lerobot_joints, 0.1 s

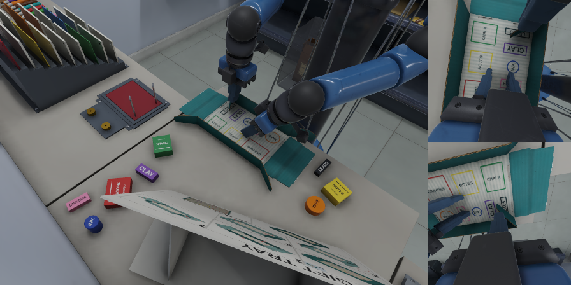R joints -14 -17 115 0 -98 17, 320 -157 863, 0 0 -100, -6 -100 0, 0. L joints -30 -3 89 28 -74 -70, 356 -64 819, -4 -50 -86, -100 9 -1, 34. Torso joints 771. Base. Camera 818 134 1384, -50 -35 -79, -62 79 4
{"right_j1.pos": -13.7, "right_j2.pos": -17.2, "right_j3.pos": 115.3, "right_j4.pos": -0.1, "right_j5.pos": -98.0, "right_j6.pos": 17.0, "right_grip.pos": 0, "left_j1.pos": -30.3, "left_j2.pos": -3.1, "left_j3.pos": 89.0, "left_j4.pos": 28.3, "left_j5.pos": -73.7, "left_j6.pos": -70.0, "left_grip.pos": 36, "t1.pos": 771.0, "forward.pos": 0.0, "left.pos": 0.0, "turn_left.pos": 0.0}

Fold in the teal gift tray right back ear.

{"right_j1.pos": -8.6, "right_j2.pos": -10.1, "right_j3.pos": 110.6, "right_j4.pos": -0.1, "right_j5.pos": -100.5, "right_j6.pos": 12.0, "right_grip.pos": 0, "left_j1.pos": -30.5, "left_j2.pos": -3.0, "left_j3.pos": 88.0, "left_j4.pos": 28.2, "left_j5.pos": -73.1, "left_j6.pos": -70.1, "left_grip.pos": 37, "t1.pos": 770.5, "forward.pos": 0.0, "left.pos": -0.1, "turn_left.pos": 0.0}
